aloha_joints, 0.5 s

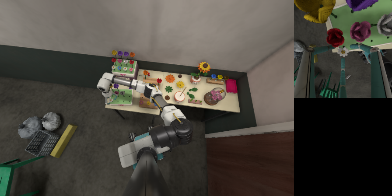R joints 59 0 -67 65 -124 90 32, 521 175 105, 0 10 -100, -90 -43 -4, 55, tips 0 -34 200, 30 17 199, -29 17 199. Torso joints 477. Base. Camera 31 -22 1177, 34 -12 -93, -34 -94 0
[1.037, 0.002, -1.173, 1.137, -2.169, 1.575, 0.551, 0.32, 0.000, -0.034, 0.200, 0.030, 0.017, 0.199, -0.029, 0.017, 0.199, 0.477, 0.000, 0.000, 0.000]

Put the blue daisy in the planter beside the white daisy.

[1.075, 0.014, -1.156, 1.183, -2.139, 1.629, 0.575, 0.32, 0.000, -0.034, 0.200, 0.029, 0.017, 0.199, -0.030, 0.017, 0.199, 0.477, 0.000, 0.000, 0.000]
